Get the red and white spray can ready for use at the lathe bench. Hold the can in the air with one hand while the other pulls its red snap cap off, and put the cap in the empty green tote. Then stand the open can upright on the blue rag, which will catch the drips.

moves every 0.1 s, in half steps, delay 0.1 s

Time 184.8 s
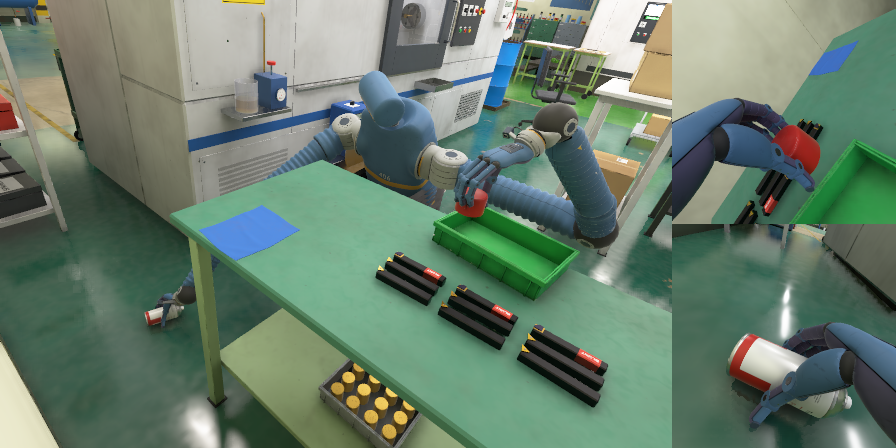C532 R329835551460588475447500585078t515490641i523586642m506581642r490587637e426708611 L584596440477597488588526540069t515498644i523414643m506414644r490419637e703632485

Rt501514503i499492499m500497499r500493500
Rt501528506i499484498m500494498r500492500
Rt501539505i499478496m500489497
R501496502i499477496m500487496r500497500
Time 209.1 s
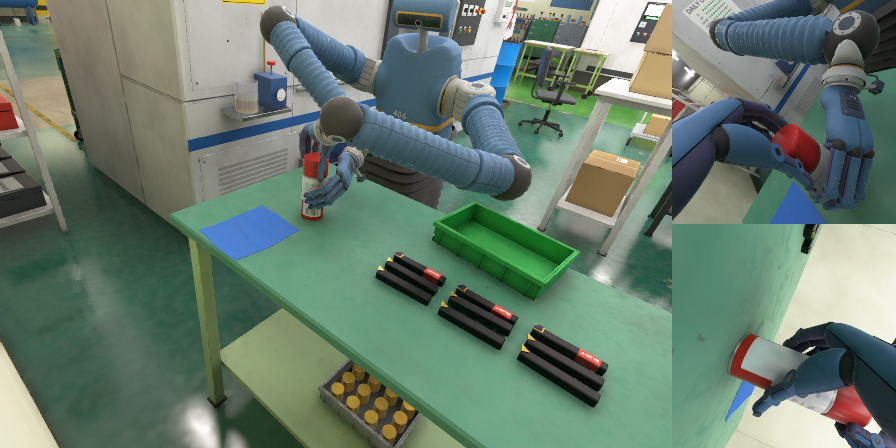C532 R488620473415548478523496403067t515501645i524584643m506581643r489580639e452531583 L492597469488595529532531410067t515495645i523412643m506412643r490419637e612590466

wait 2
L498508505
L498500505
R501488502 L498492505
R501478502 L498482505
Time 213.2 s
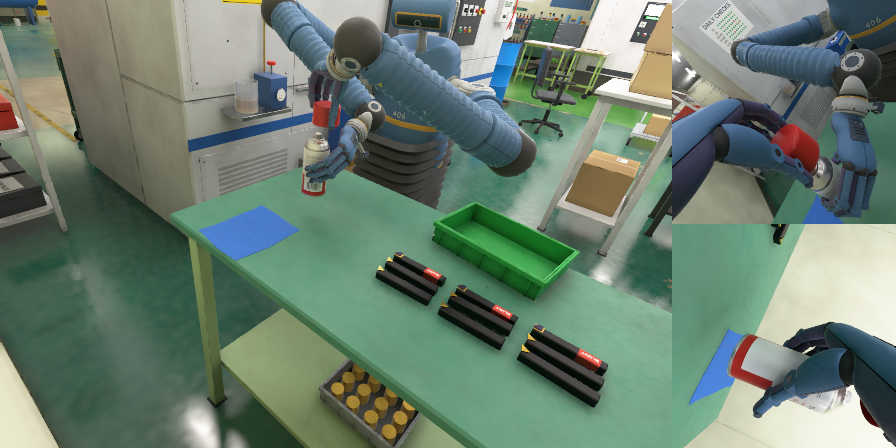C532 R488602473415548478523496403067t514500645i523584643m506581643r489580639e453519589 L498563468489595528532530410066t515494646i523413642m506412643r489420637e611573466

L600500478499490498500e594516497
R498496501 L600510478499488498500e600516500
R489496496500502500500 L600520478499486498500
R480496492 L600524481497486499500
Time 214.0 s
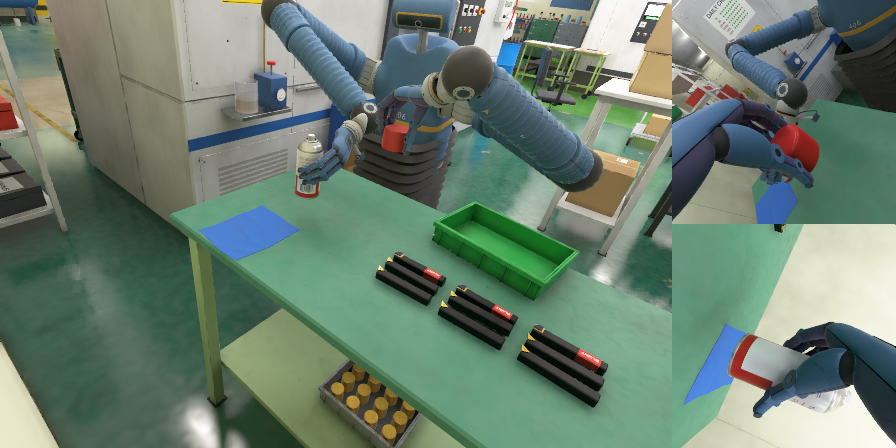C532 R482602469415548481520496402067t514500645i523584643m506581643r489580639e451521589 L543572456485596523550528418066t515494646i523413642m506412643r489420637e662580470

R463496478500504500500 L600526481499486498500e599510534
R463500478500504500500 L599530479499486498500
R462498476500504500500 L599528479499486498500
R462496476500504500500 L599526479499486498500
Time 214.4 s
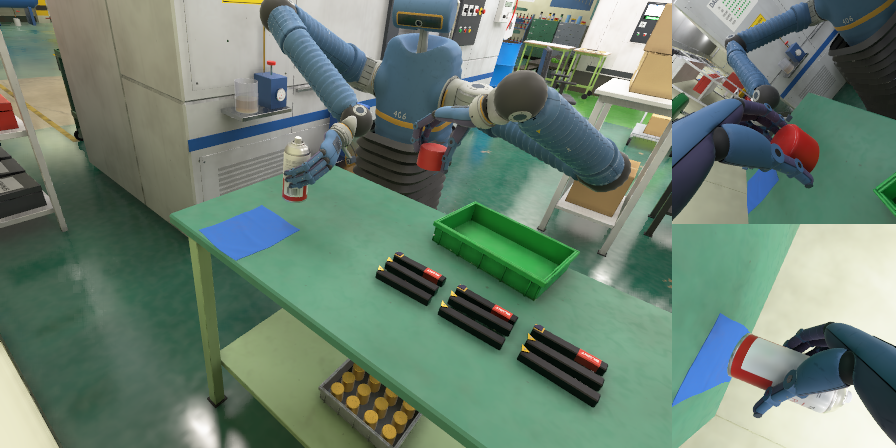C532 R475603465414548483517496402067t514500645i523584643m506581643r489580639e451523589 L562578452483596521558527423066t515494646i523413642m506412643r489420637e678581475

R463498478498504501500 L599526479497486499500
R463502478498504501500 L599526479497484499500
R464506480499504498500 L599526479499484498500
R466508481499504498500 L597528480498486496500
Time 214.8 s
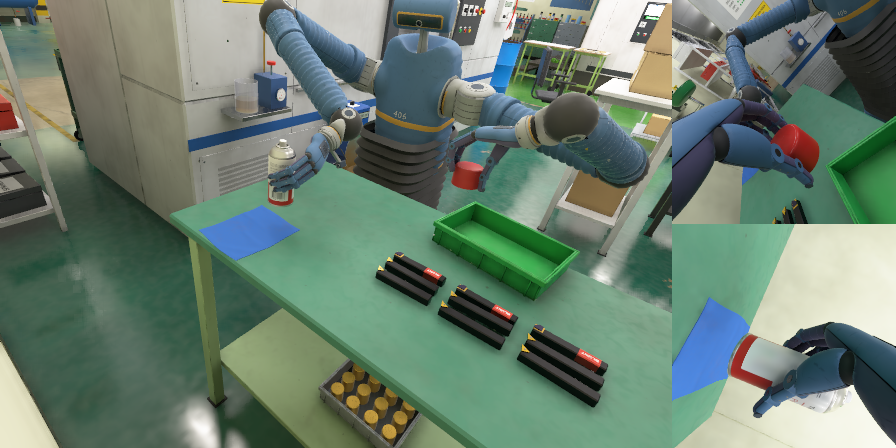C532 R467603459413548486514496401067t514500645i523584643m506581643r489580639e451526587 L584585446482597518567525430066t515494646i523413642m506412643r489420637e698581486

R469508482 L593536482498486496500
R472508484500502500500 L589546482499486498500
R475510485500502500500 L577562485497490499500
R478514486498502501500 L559576489497494499500
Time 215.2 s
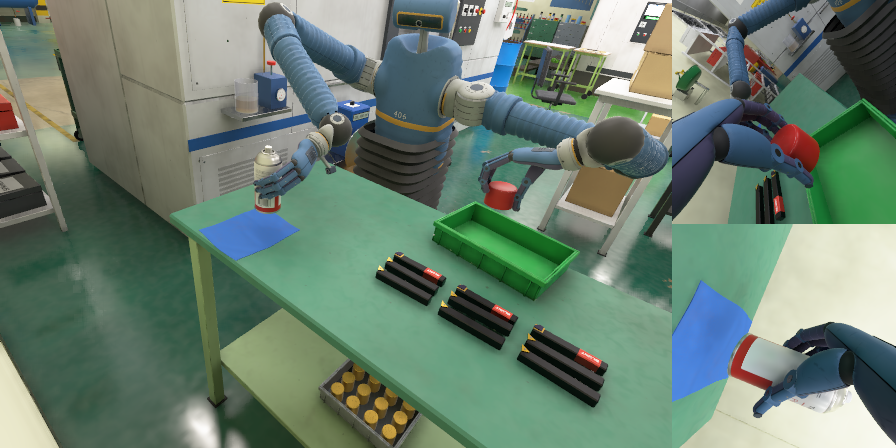C532 R460606455413548488512496401067t514500645i523584643m506581643r489580639e450529586 L604594441481597515574524438066t515494646i523413642m506412643r489420637e713578498

R479514488498504501500 L535582494
R482514491 L516580497
R485514492500502500500 L506572499
R487514495 L504564503
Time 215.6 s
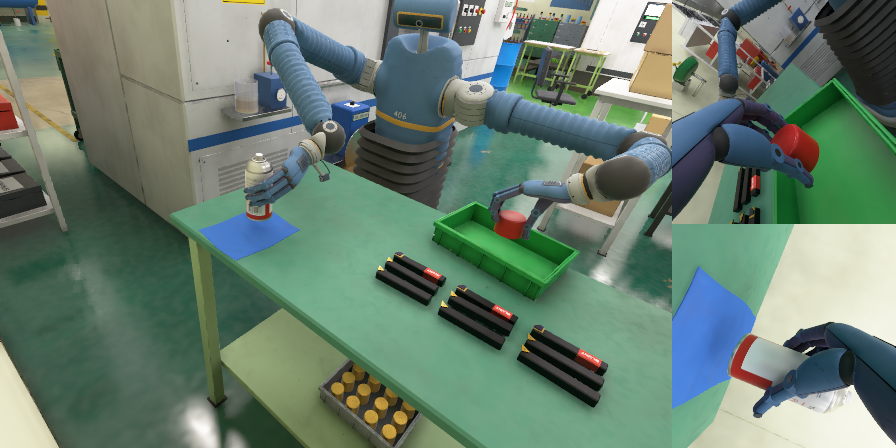C532 R455610452413548490509496401067t514500645i523584643m506581643r489580639e450533584 L613612439481597514576523439066t515494646i523413642m506412643r489420637e720576504

R489510496 L502552504
R489510496 L499542503
R492510497 L499532503
R493508499 L499522503
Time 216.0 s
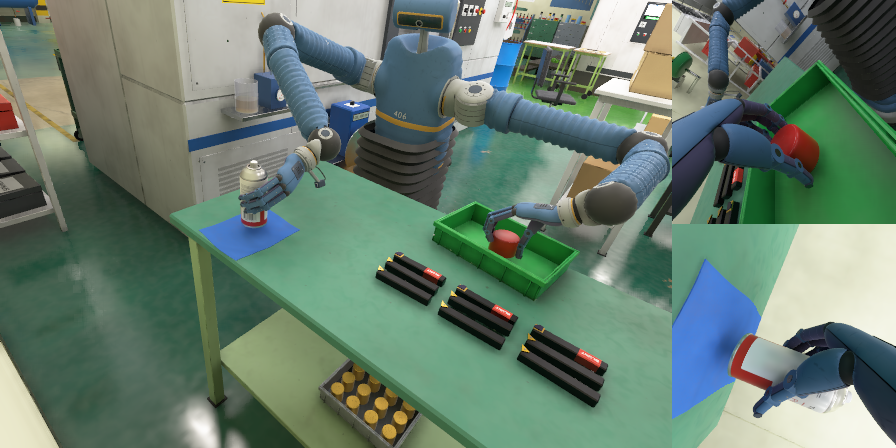C532 R453614450413548491509496400067t514500645i523584643m506581643r489580639e451536582 L614625438481597514576523439066t515494646i523413642m506412643r489420637e721576504

R496502500 L499508503
hold
Rt502526502 L500498504
hold
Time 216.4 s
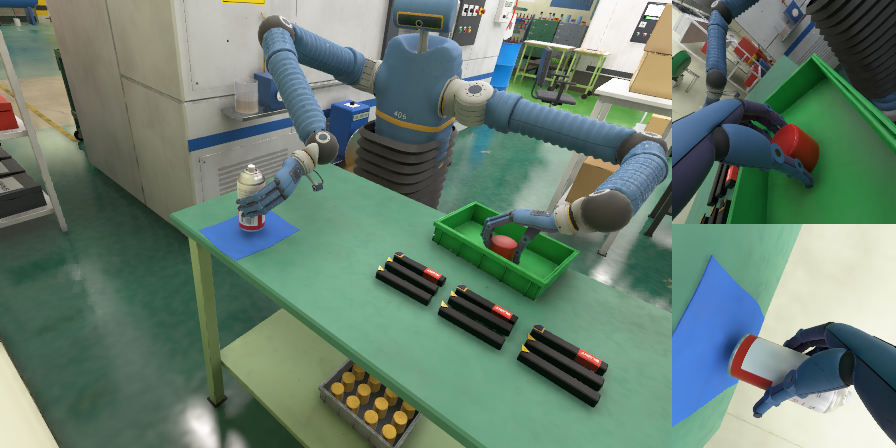C532 R452616450413548490509496400067t514500645i523584643m506581643r489580639e450537582 L613628438481597514576523439066t515494646i523413642m506412643r489420637e720577504

R502496504 Lt502478501i499518498m500510498r501501500
R502500504 L499498503t500493501i500506500m500504500r500501500
R499502503 Lt500500501i500499500m500499500r500499500
R499504503 Lt500500502
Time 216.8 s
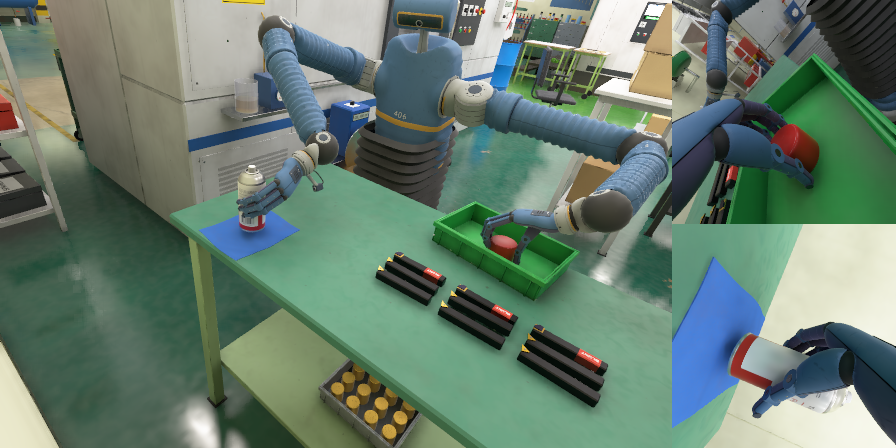C532 R452617450413548490509496400068t515500644i522584643m506581643r489580639e450538582 L614628438481597514576524439068t515495646i524412643m506412643r489420637e720577504

R501504502 Lt500500499i500499500m500499500r500499500
R500494504 Lt500502498m500499500r500498500
Lt500503497i500497500m500497500r500497500
R499490503 Lt500511498i500491500m500491500r500492500
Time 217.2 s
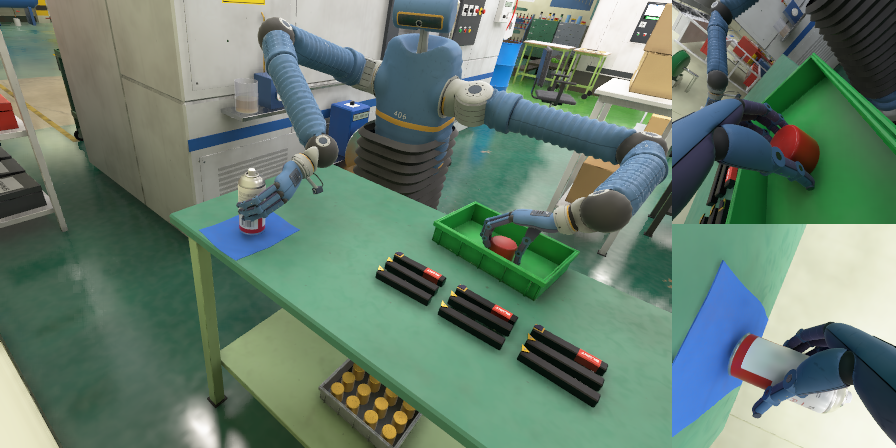C532 R452618450413548490509496400068t515500645i522584643m506581643r489580639e450538581 L613628438481597514576523439072t515497645i524410642m506410643r489418637e720577504

Lt500519497i499488500m500489500r500487500
Lt500518497i499493499m500493499r500486500
Lt500517495r500489500
L501496502t501513495i500501500
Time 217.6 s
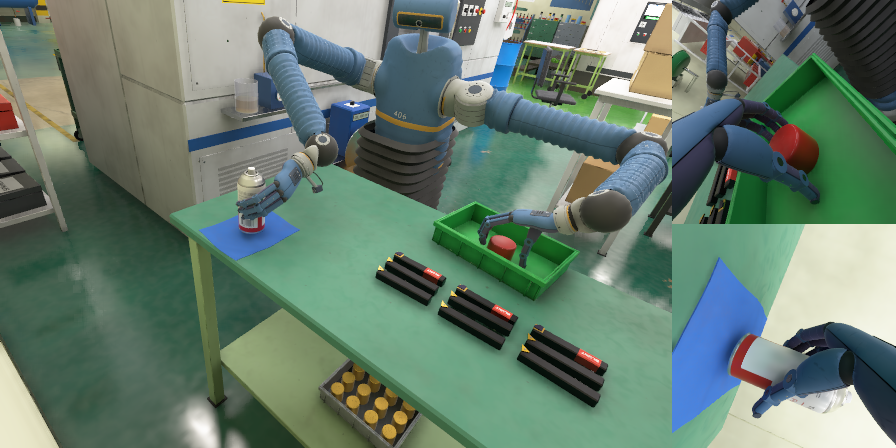C532 R452617450413548490509496400068t515500645i522584643m506581643r489580639e450538582 L613628438481597514576523439099t515513643i523399642m506400643r489405638e720577504

Lt501507497
Lt501501498
hold
Lt500501500
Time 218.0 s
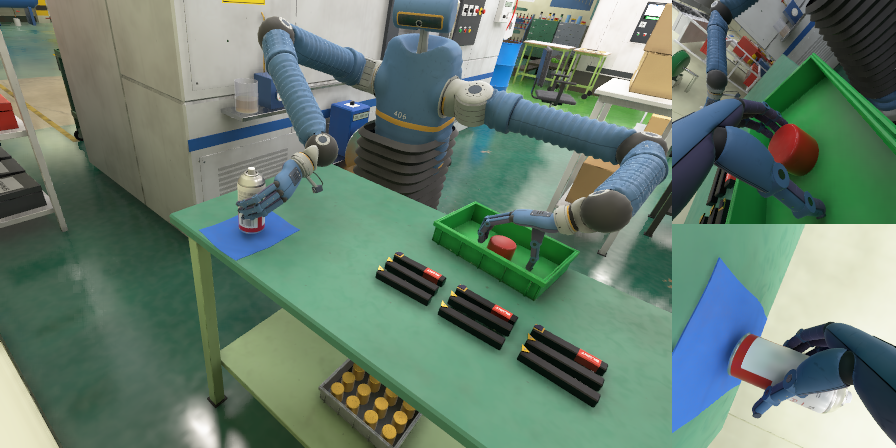C532 R452618450413548490509496400068t515500645i522584643m506581643r489580639e450538582 L614628438481597514576523439109t515524639i523400642m506400642r489399638e720577504

R502498504 Lt500502500
R502502504 Lt499503500
R502504504 Lt500499501
R501502502 Lt500495502
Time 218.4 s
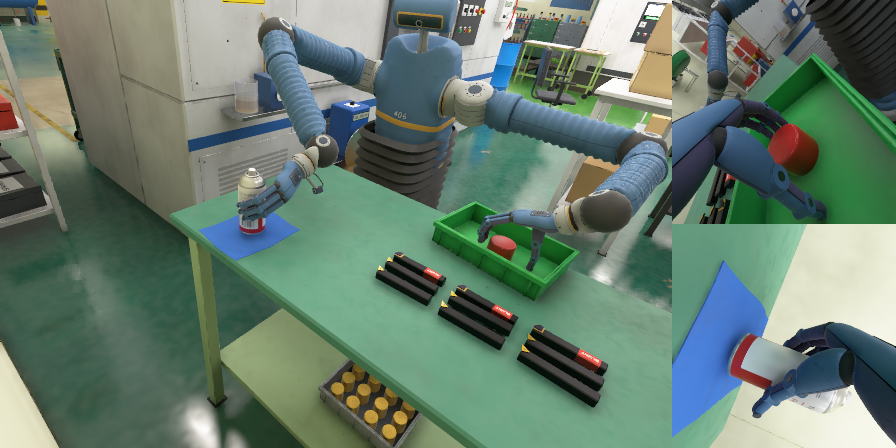C532 R452619450413548490509496400068t515500645i522584643m506581643r489580639e450538581 L614628438481597514576523439111t515526639i523400642m506400642r489399638e720577504

R501502502 Lt500494502
R499502503t500526502i499477495 Lt500495502
R500502504 Lt500496502
R502502504
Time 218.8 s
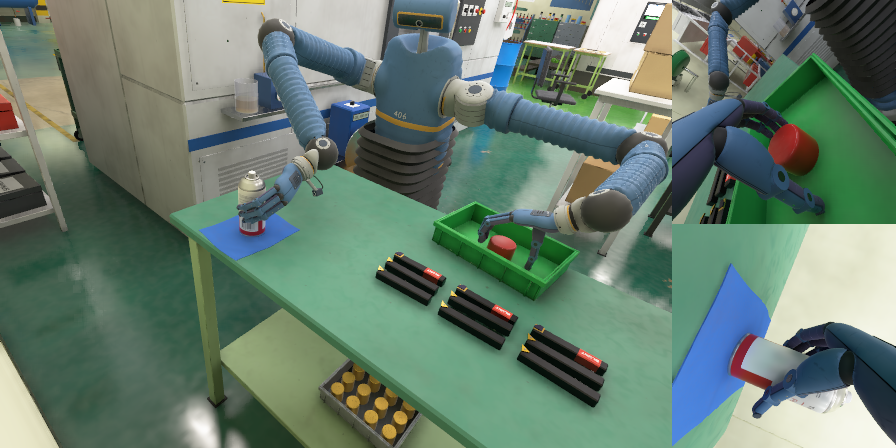C532 R452620450413548490509496400069t515499644i523584643m506581643r489580639e450540581 L614628438482597513576523439106t515521641i523400642m506400642r489399638e720577504

R501502502
R499494503 L499496503500500500500t499497501
hold
hold
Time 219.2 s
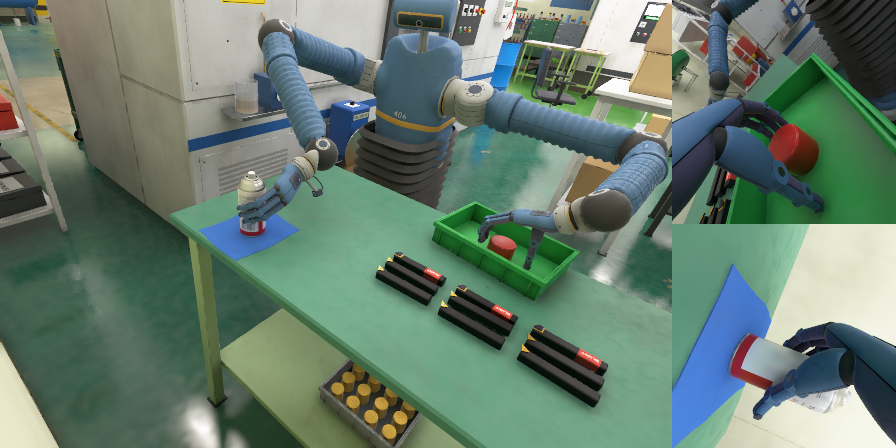C532 R452620450413548490509496400069t514499644i523584643m506581643r489580639e450540581 L614628438482597513576523439104t515519642i523400642m506400642r489399638e720577504

Lt500498500
hold
Lt500499499
R501496502t501521503i499481497m500490498 L499494503t500502499i500497500m500498500r500498500
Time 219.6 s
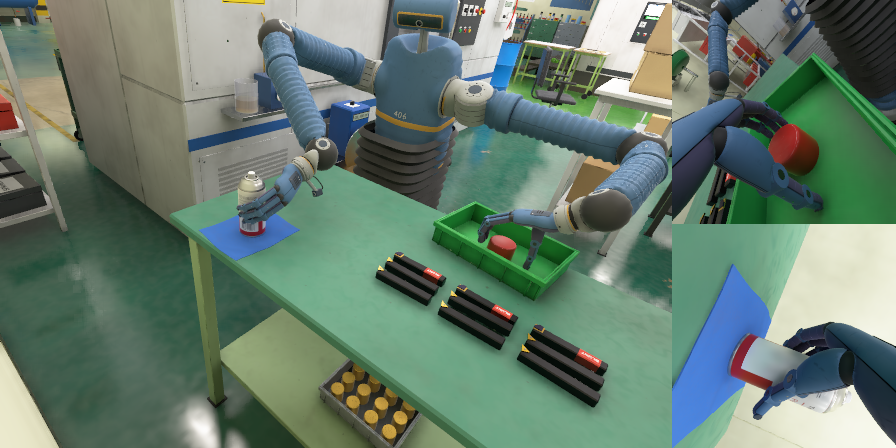C532 R452620450413548490509496400069t514499644i523584643m506581643r489580639e450540581 L614628438482597513576523439103t515518642i523400642m506400642r489399638e720577504

Rt500508501i499493499m500496499r500499500 L501484502t500506498i500494500m500494500r500494500
Rt500500501i500501500m500501500r500501500 L502470504t500509498i500491500m500491500r500491500
R500496504t500498502 L500456504i500493500m500492500r500492500
Rt500501501r500501500 L499446503i500496500
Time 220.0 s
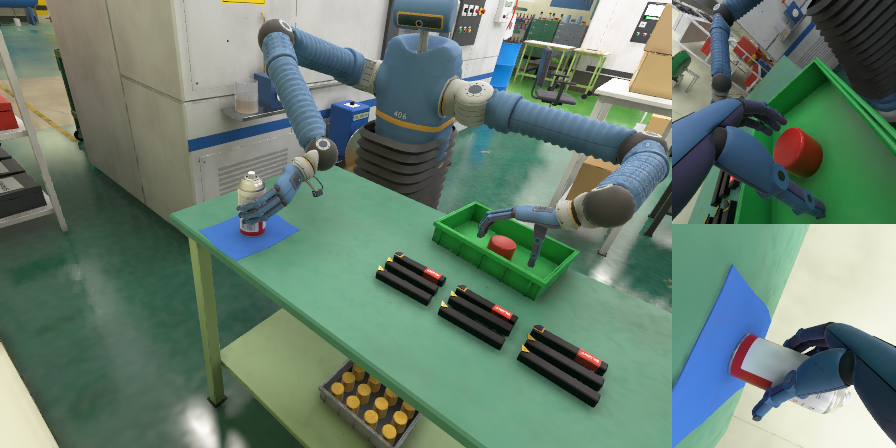C532 R452620450413548490509496400071t514498645i523586643m506583644r489581639e450540581 L614623438481597513576523439116t515526639i523391642m506391642r489390638e721576505

Rt500500498i500501500m500501500r500502500 L500436504
R501496502t500492497i500507499m500506499r500506499 L499428507
R513488505t501489498i500510499m500512499r500512499 L499424512
R529480506t501482497i500511500m500515499r500516499 L497422517
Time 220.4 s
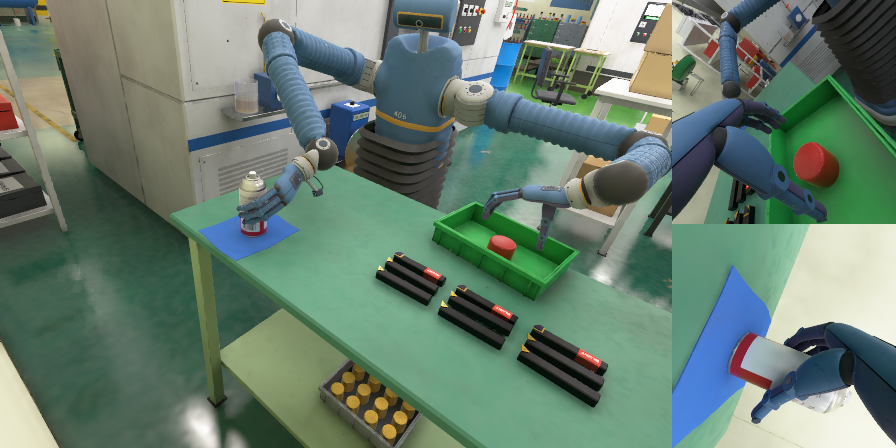C532 R452620450413548490509496400081t514493643i523590643m506587643r489585638e450540581 L614611439482597513576523439116t515527639i523389642m506389642r489388638e720576504

R546470507t501485496i500511500m500514499r500516499 L497426521
R555464509t500488496i500510499m500512499r500513499 L497432521
R565460511t500494498i500510500m500511500r500511500 L498440523
R568460512i500508500m500508500r500508500 L496446524
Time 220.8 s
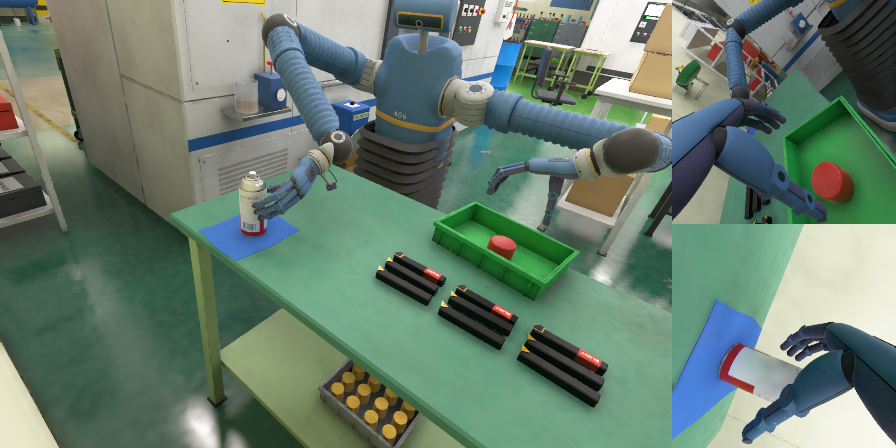C532 R463614451413548490509496400115t515475639i523605642m506605642r489605637e454536580 L613596443482597513576523439116t515527639i523389642m506389642r489388638e721574505

R565460511 L497452521
R561464511 L496458520
R553466508 L498472514
R544470508
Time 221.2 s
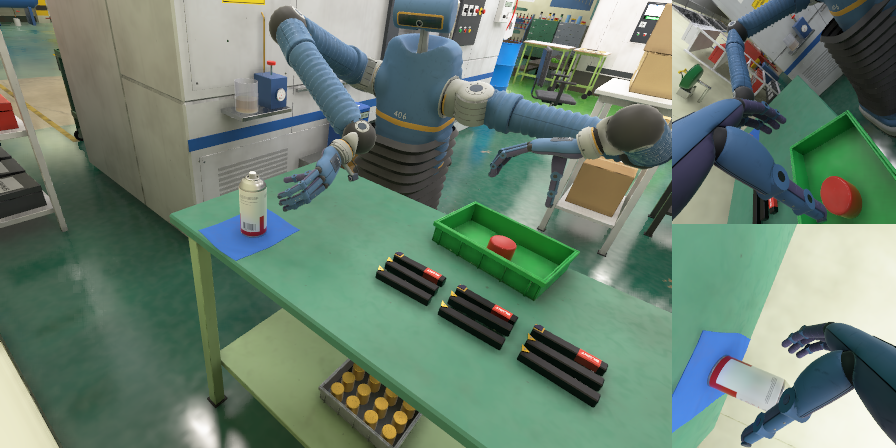C532 R478606452413548490509496400116t515473639i523611642m506611642r489611637e461529577 L613587447482597513576523439116t515527639i523389642m506389642r489388638e721574505

R528482507
L499496503
hold
hold
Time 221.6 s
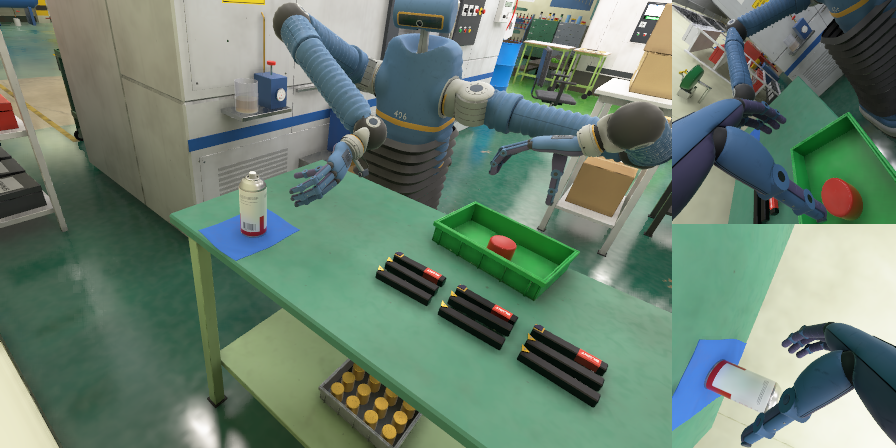C532 R481604453413548490509496400116t515473639i523611642m506611642r489611637e462527577 L613587447482597514576523439116t515527639i523389642m506389642r489388638e721574505

R499494503
hold
hold
hold
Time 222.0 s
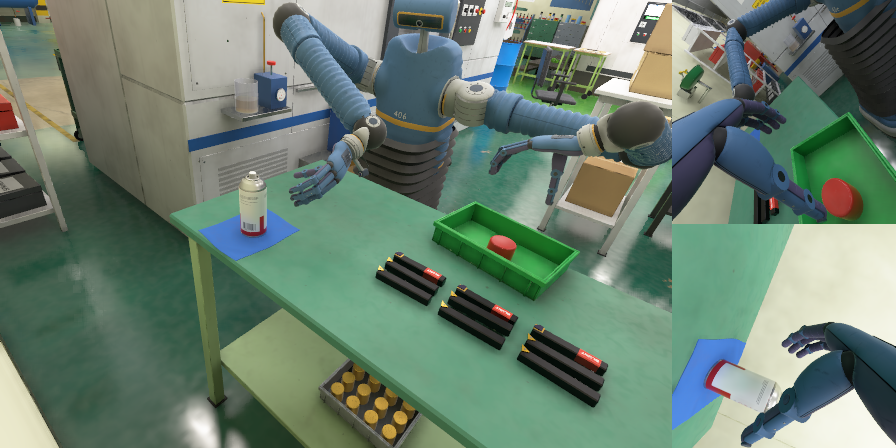C532 R481604453413548490509496400116t515473639i523611642m506611642r489611637e462527577 L613587447482597513576523439116t515527639i523389642m506389642r489388638e721574505

hold
hold
hold
hold
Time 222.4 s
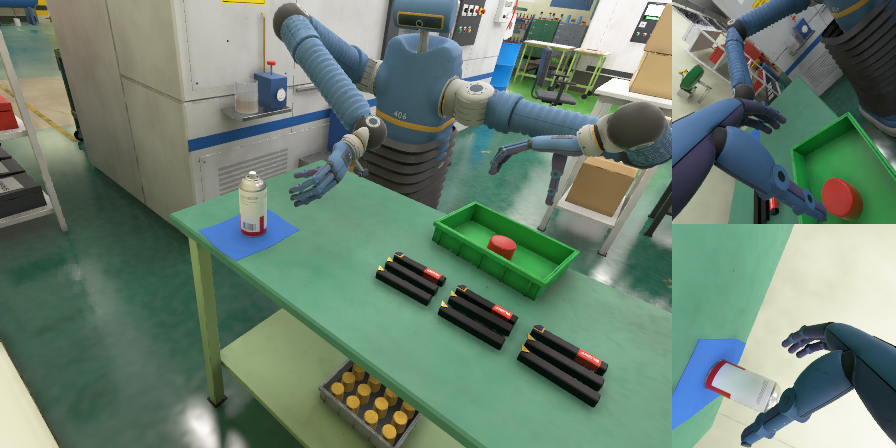C532 R481604453413548490509496400116t515473639i523611642m506611642r489611637e462527577 L613587447482597513576523439116t515527639i523389642m506389642r489388638e721574505

hold
hold
hold
hold
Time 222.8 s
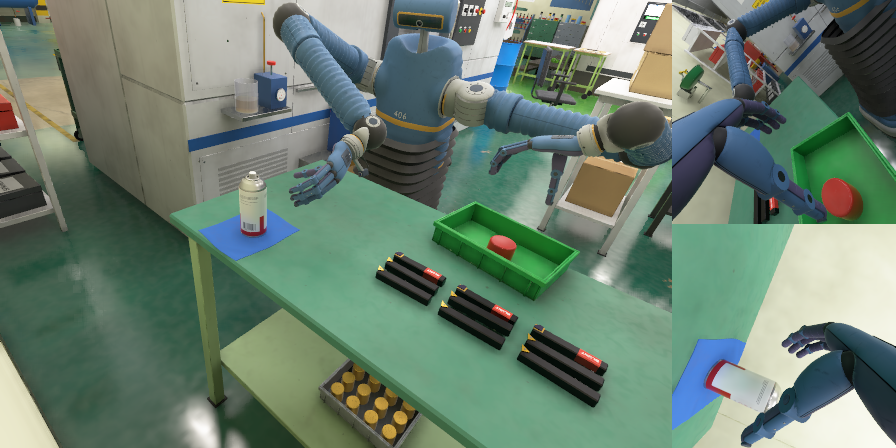C532 R481604453413548490509496400116t515473639i523611642m506611642r489611637e462527577 L613587447482597513576523439116t515527639i523389642m506389642r489388638e721574505

done
